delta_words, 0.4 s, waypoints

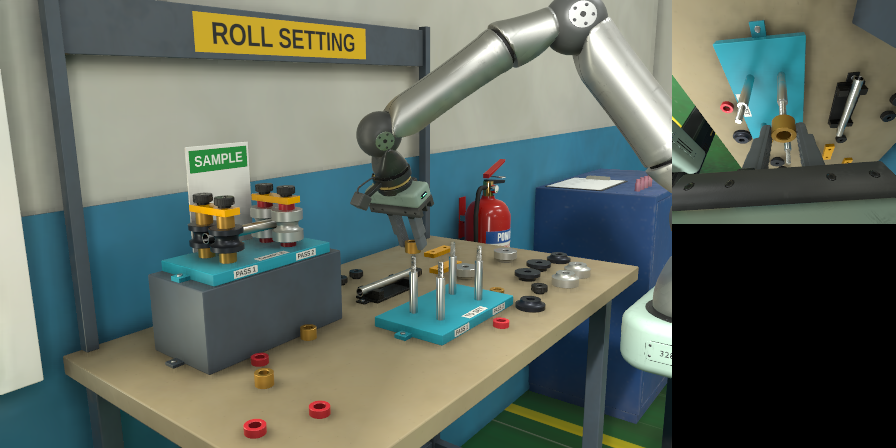R 134 261 1087, 28 91 31, -74 0 67, 29. Base. Camera 1272, -1 20 98, 100 3 0

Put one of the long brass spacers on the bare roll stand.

R down 66 tipaway 0 close 28 B500500500
